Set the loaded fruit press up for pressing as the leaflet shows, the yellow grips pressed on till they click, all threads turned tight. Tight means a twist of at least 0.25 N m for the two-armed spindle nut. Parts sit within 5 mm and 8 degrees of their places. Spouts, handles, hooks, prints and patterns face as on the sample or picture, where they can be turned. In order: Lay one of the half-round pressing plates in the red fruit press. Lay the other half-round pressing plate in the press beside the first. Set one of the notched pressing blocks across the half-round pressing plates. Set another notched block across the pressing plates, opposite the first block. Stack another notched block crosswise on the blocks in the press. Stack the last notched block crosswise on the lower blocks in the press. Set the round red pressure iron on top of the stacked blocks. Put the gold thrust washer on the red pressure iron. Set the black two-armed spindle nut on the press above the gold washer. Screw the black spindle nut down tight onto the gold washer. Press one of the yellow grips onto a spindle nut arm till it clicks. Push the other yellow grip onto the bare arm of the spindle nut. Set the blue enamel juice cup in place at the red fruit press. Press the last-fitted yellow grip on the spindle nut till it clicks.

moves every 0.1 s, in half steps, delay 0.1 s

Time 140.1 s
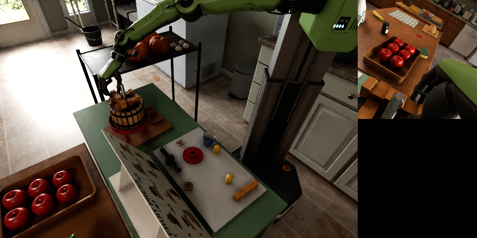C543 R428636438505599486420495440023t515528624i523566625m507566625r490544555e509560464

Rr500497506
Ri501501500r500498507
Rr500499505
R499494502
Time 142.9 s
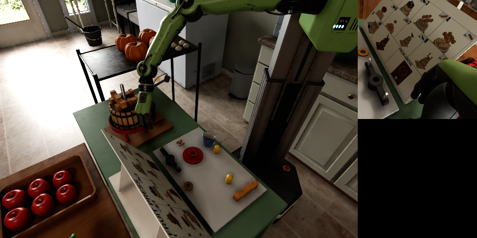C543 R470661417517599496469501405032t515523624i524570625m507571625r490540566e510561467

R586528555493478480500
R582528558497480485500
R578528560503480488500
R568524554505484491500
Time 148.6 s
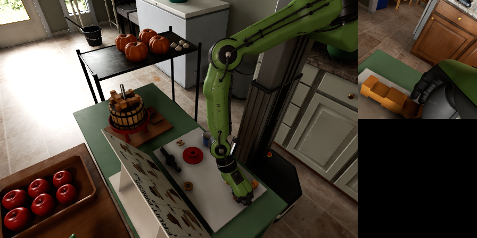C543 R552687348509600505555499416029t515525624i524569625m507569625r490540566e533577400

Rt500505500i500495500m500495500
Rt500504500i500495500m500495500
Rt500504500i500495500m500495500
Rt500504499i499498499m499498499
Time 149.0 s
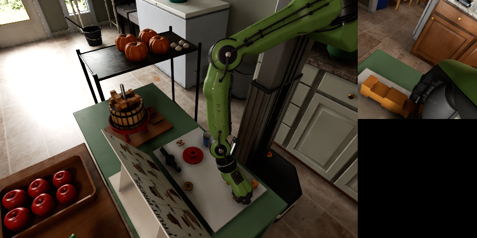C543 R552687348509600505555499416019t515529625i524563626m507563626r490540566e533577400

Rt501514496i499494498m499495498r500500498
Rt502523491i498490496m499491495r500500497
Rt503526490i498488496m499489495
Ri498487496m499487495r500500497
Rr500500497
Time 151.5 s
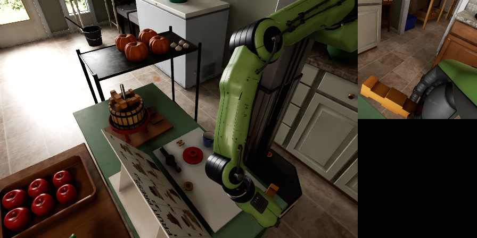C543 R553649315516596524576504435016t515531624i524562625m506562625r490543556e541554367

hold
hold
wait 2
R502500501
hold
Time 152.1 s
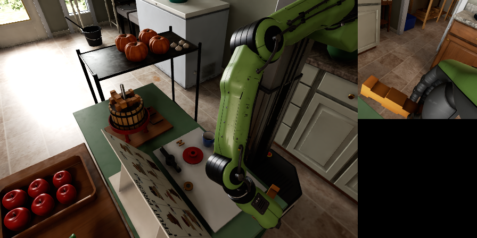C543 R553649315516596523576503435016t515531624i524562625m506562625r490543556e542553366

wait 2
B500500498
B500500492
Rt501524491 B500500483
B500500474
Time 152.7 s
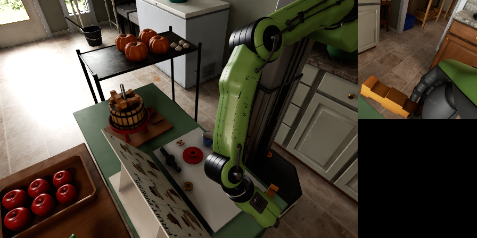C543 R552649316516596523575503434016t515531624i524562625m506562625r490543556e541553367

R497500503 B500500465
B500500457
B500500449
B500500442
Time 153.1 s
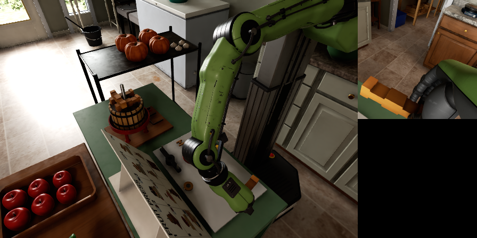C543 R537649326518596521568503426016t514531624i524562625m506562625r490543556e533553376

R499498503 B500500436
B500500430
B500500426
B500500421
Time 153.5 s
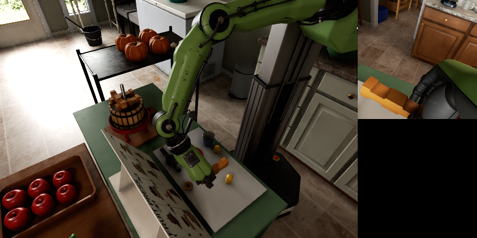C543 R514649347522596517553503415016t514531624i524562625m506562625r490543556e521554396

B500500418
B500500415
B500500414
B500500414
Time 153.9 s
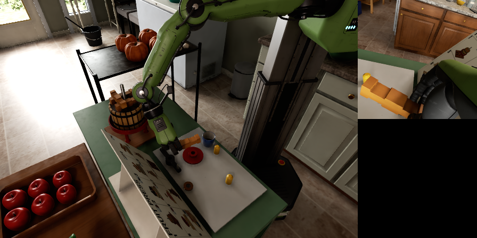C543 R492649379526596512531503405016t514531624i524562625m506562625r490543556e510554424

B500500414
B500500415
B500500419
B500500422
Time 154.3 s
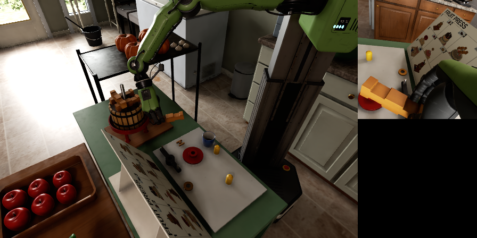C543 R478649416528596505507503400016t514531624i524562625m506562625r490543556e506554456

B500500426
B500500431
B500500437
B500500444
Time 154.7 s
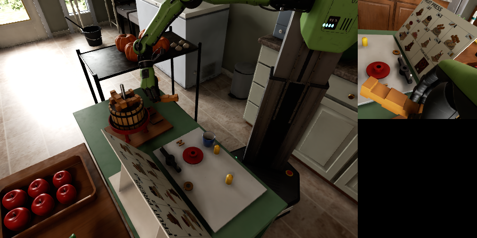C543 R473649450528596499486503401016t514531624i524562625m506562625r490543556e510554484

B500500452
B500500460
R501498496 B500500467
B500500475
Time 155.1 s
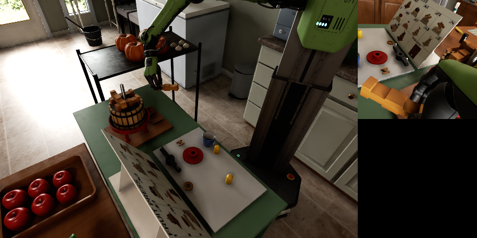C543 R474649472528596495472503404016t514531624i524562625m506562625r490543556e515554502

B500500485
R501500496
hold
hold
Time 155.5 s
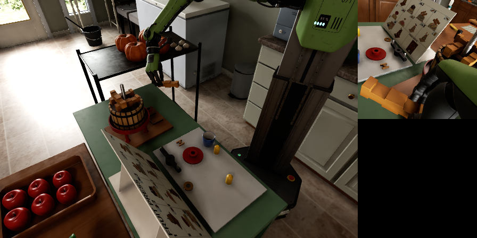C543 R475649477528596494469503405016t514531624i524562625m506562625r490543556e518553508

hold
hold
hold
R500508500e500510500
R500522498e500522500
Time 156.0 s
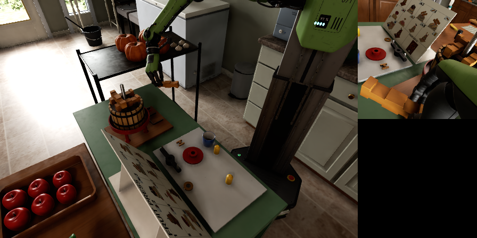C543 R475649477528596494469503405016t514531624i524562625m506562625r490543556e517553507

R500528500e500530500
R500522500e500522500
hold
hold
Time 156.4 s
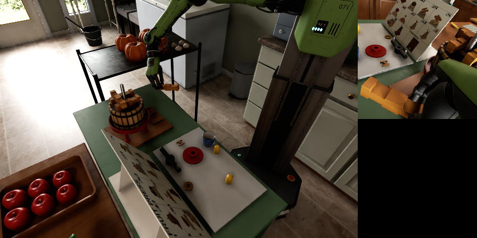C543 R475654477528596494469503405016t514531624i524562625m506562625r490543556e517558507

hold
R491492493500504500500
R478484487500508500500
R463470477500512500500
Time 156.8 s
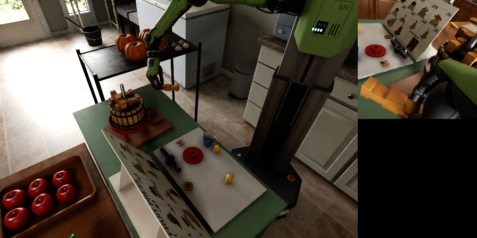C543 R474654476528596494468503405016t514531624i524562625m506562625r490543556e517558507

R452460467500518498500
R439450458500524500500
R432442451500526500500
R428438448500528502500
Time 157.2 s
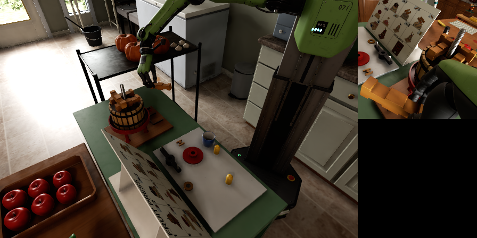C543 R464646470527596491457504410016t514531624i524562625m506562625r490543556e515555503

R428438448502530502500t503524491
R430438450499532504500
R432438451499534504500
R436442453497536506500
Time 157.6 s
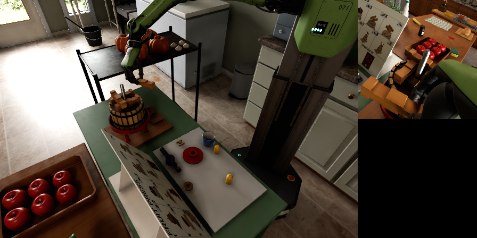C543 R449633459523596486438503421016t514531624i524562625m506562625r490543556e511549496

R443456454497534508500
R469492462500524512500
R494528469506510515500
R507538481508504513500
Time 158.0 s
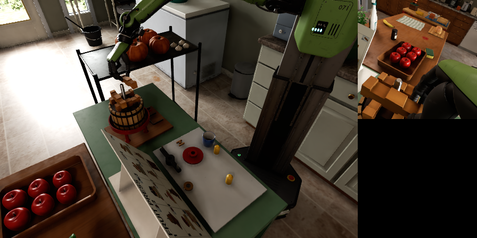C543 R438625450514597481422499437016t515531624i524562625m506562625r490543556e510544491

R506530489507502511500
R503518492505502509500
R504512497503500506500
R502506498
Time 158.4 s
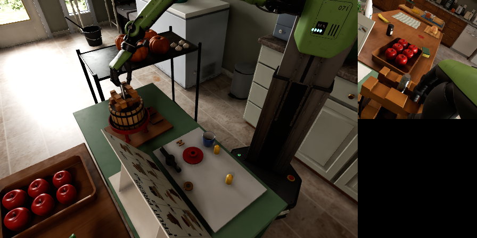C543 R438632447506599485421496439016t515531624i524562625m506562625r490543556e509544490

R502502500
hold
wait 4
R500498502
hold
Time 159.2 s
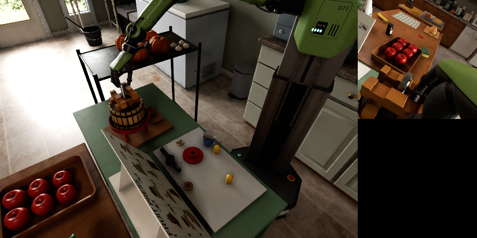C543 R439632447505599486421495438016t515531624i524562625m506562625r490543556e510544491

hold
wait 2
R500500498
R500504498
R500506500
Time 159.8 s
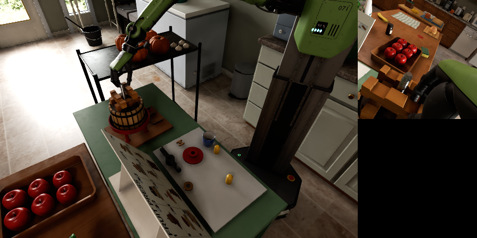C543 R438632447504599486421495438016t515531624i524562625m506562625r490543556e510544491

R500506500
R500506500
R502508500
R502508500
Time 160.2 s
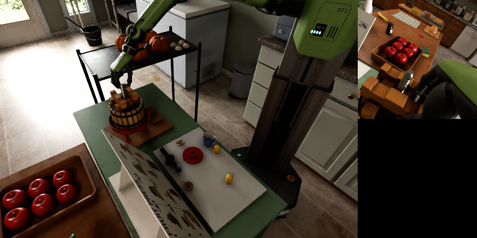C543 R438634447505599486421495438016t515531624i524562625m506562625r490543556e510546491

R500510498
R500508498
R500506500
R500504500
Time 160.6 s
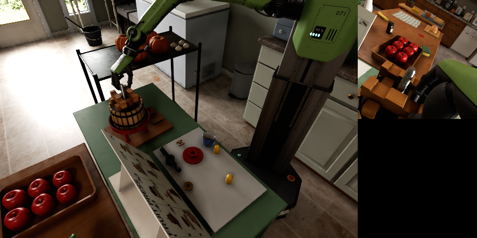C543 R438636447505599486421495438016t515531624i524562625m506562625r490543556e510548491

R502504500
R500502500
hold
hold
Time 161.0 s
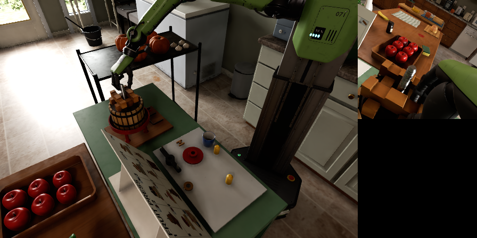C543 R438636447504599486421495439016t515531624i524562625m506562625r490543556e510549491

Rt502520493i498489496m500490496
R500502500500500500500t501508498i499496499m500496499
Rt500499500i500501500m500501500
Rt500498500i500502500m500502500
Rt500497500i500503500m500503500
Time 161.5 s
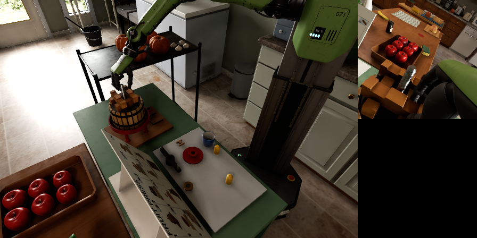C543 R438636447504599486421495439018t515530624i523563625m506563625r490543556e509549491

Rt500496500i500504500m500504500
Rt500488500i500511500m500511500r500499504
Rt500482500i500513500m500514500r500499505
Rt500481500m500511500r500499505
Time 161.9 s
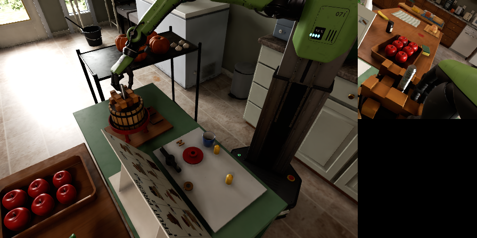C543 R438637447504599486421495439028t515526624i523569625m506569625r490542557e509549491

Rt500490500r500499505
R500500498t501500500m500504500r500499505
Rt500504500m500503500r500499504
Rm500503500
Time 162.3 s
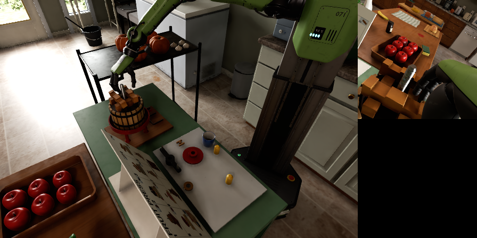C543 R439637447504599486421495439054t515510624i523579625m506579625r490541564e510549491

R500492500500496498500t500502500
R498482502498492498500
R493468507498488498500m500499500
R491454511497484496500
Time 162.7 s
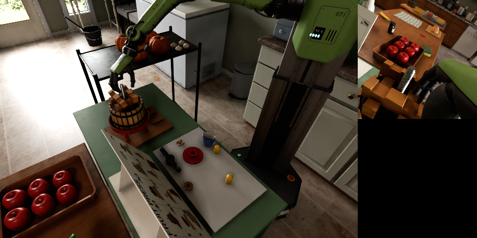C543 R438635447506599486423495437052t515514624i523579625m506581625r490540566e510548491

R487438504495484495500m500498500
R487430488490486499500
R500442454483490504500
R520466422477492509500
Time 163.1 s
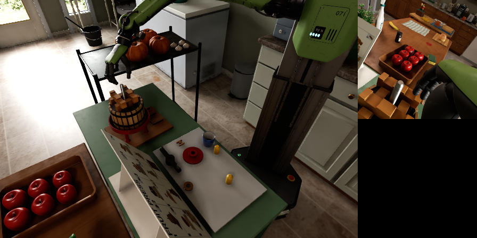C543 R436624447509598482430494429051t515514624i523579625m506580625r490540566e509546490

R540498412472496512500
R553520418472500516500
R562540427473504521500
R567550436477506521500
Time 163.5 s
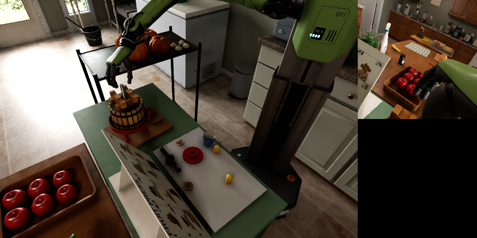C543 R442621430502594466434476429051t515514624i523579625m506580625r490540566e512549496

R570558445481510520500
R571558449486514518500
R575556453492518515500
R576556458498518512500
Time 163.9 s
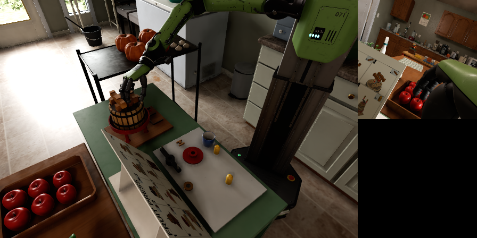C543 R456632418486588454434457439051t515514624i523579625m506580625r490540566e518570507

R576556461503520508500
R575558463507520505500
R577560466512520502500
R579562468519520496500
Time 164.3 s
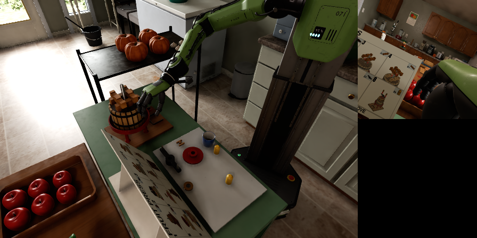C543 R471644410473587458429453448051t515514624i523579625m506580625r490540566e530596508

R583562470523518491500
R584562473526514485500
R586562475529508480500
R586560475529504478500
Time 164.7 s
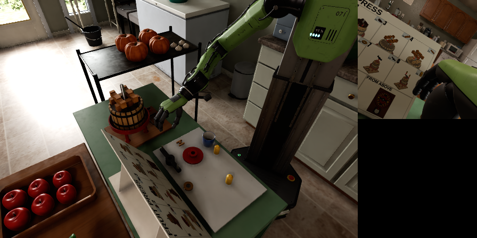C543 R487656404474593475420465451051t515514624i523579625m506580625r490540566e547620497

R586556473527500475500
R581546470525496475500
R566534474521494479500
R551522480514496484500
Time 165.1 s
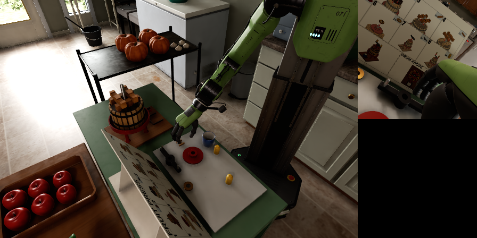C543 R505668399490599494416489447051t515514624i523579625m506580625r490540566e561633482

R530512490507498491500
hold
hold
R500500498500500500500
